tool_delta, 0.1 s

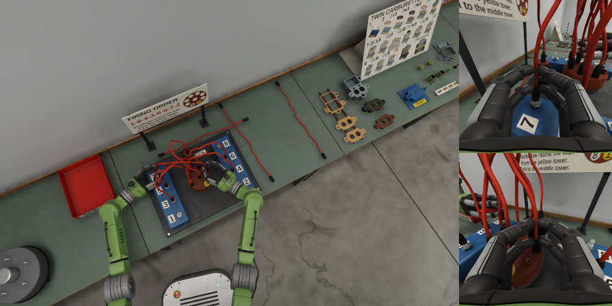R -70 1201 340, -80 17 58, 58 0 81, 3, tips 18 -8 148, 18 11 148, -18 12 146, -18 -9 144. L -293 1219 332, 68 8 73, 73 0 -68, 2, tips 18 9 147, 18 -9 148, -18 -9 146, -18 12 146. Base. Camera 1354, 3 95 32, 100 -3 0

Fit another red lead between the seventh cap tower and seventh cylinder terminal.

R502500502500499500497t500540470i500448454m500452461r500544465 L501500501500499500498t500461471i500552453m500548458r500451460 B500500500
